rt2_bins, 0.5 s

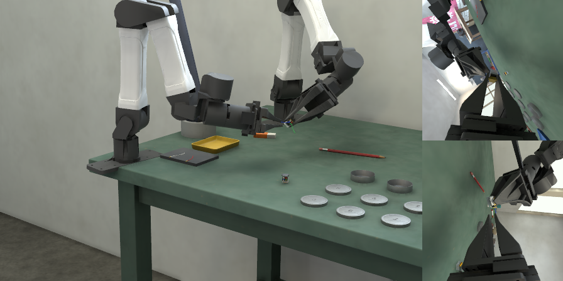R 322 -28 97, 56 81 -17, -8 26 96, 9. L 323 19 94, 2 -93 -38, 56 32 -76, 16. Camera 1432 -1307 522, -70 66 -27, 69 73 0

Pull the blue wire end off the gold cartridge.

0 134 140 126 133 122 129 223 128 128 128 128 128 128 212
